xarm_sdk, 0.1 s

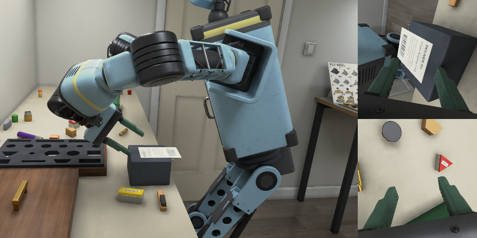R 498 -22 129, 34 3 -94, 94 6 34, 60. L 313 343 109, -82 -21 -54, 53 13 -84, 54. Base. Camera 185 1183 434, 1 -96 -28, -100 -3 9
right.set_servo_cartesian([497.6, -22.4, 129.3, 160.3, -0.4, 93.8])
right.set_gripper_position(467)
left.set_servo_cartesian([312.8, 343.2, 108.5, -122.7, 0.5, 104.1])
left.set_gripper_position(420)
base.move(0.0, 0.0, 0.0)

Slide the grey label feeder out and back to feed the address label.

right.set_servo_cartesian([496.4, -21.6, 130.3, 160.2, -0.3, 93.8])
left.set_servo_cartesian([311.6, 343.9, 109.5, -122.7, 0.5, 104.1])
left.set_gripper_position(122)
base.move(-0.7, -0.3, 0.1)
